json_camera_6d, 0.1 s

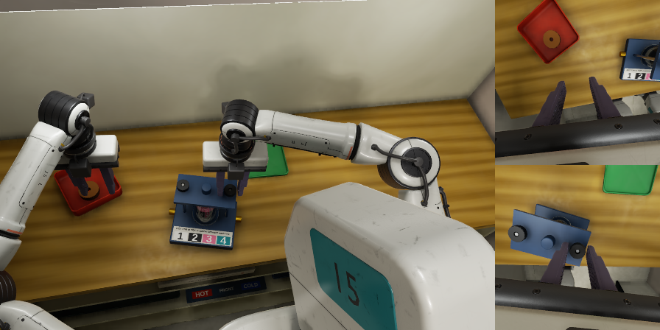R -40 57 924, -10 52 85, 99 -1 13, 35. L -327 50 865, -11 52 85, 99 -5 15, 45. Camera 990, 11 -52 -85
{"right": {"position": [-0.040, 0.057, 0.924], "rotation": [-0.071, -0.852, 0.519, 0.992, -0.006, 0.126], "gripper": 0.035}, "left": {"position": [-0.327, 0.050, 0.865], "rotation": [-0.120, -0.852, 0.509, 0.987, -0.047, 0.154], "gripper": 0.045}}

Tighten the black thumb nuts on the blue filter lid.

{"right": {"position": [-0.040, 0.057, 0.924], "rotation": [-0.536, -0.746, 0.395, 0.838, -0.412, 0.358], "gripper": 0.035}, "left": {"position": [-0.327, 0.050, 0.865], "rotation": [-0.120, -0.852, 0.509, 0.987, -0.046, 0.155], "gripper": 0.045}}
